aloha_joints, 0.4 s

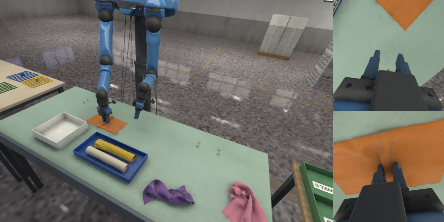R joints -33 32 41 0 -73 34, 514 68 14, 0 0 -100, -2 -100 0, 22. L joints 20 -1 105 13 -97 -78, 443 297 112, 17 -17 -97, -86 -51 -6, 39. Torso joints 790. Base. Camera 1206 836 824, -75 -31 -58, -43 90 8
[0.353, -0.024, 1.831, 0.223, -1.697, -1.358, 0.41, -0.580, 0.563, 0.708, 0.000, -1.266, 0.601, 0.23, 0.790, 0.000, 0.000, 0.000]

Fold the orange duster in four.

[0.353, -0.023, 1.829, 0.223, -1.697, -1.358, 0.41, -0.578, 0.571, 0.686, 0.003, -1.257, 0.598, 0.14, 0.789, 0.000, 0.000, 0.000]
